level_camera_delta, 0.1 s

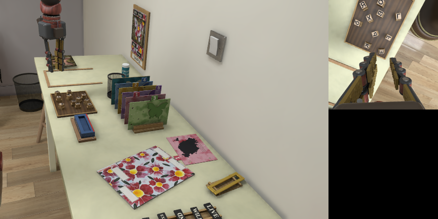R -399 451 1152, 1 100 -1, -60 0 -80, 28. Camera 596, 5 46 89, 99 -11 0

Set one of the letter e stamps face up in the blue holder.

R498517505501502501500
